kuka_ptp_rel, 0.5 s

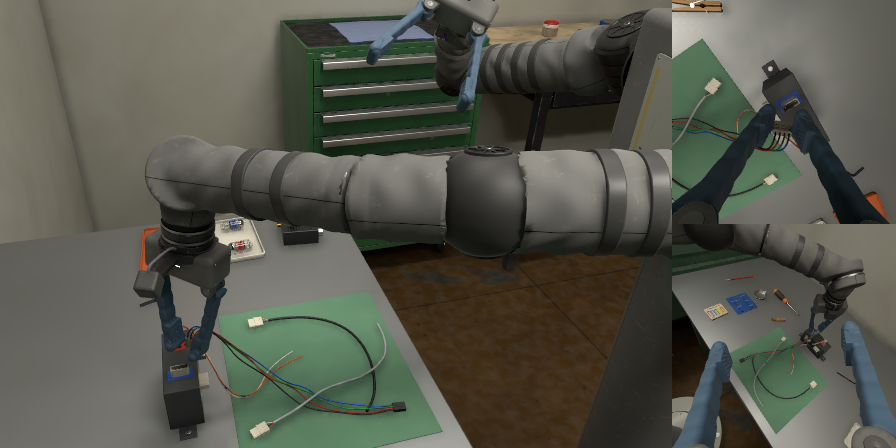R joints 55 52 -17 143 -121 93 -30, 412 -111 437, 49 72 -50, 87 -34 37, 124. L joints 88 -1 -104 31 -112 91 70, 732 61 124, 12 3 -99, 89 -45 10, 20. Camera 563 647 661, -5 -86 -51, -100 5 1

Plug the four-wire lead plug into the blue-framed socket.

L: PTP_REL {A1 -0.82, A2 -1.05, A3 0.12, A4 -3.68, A5 -1.85, A6 0.41, A7 24.12}
L: GRIP(0.0)
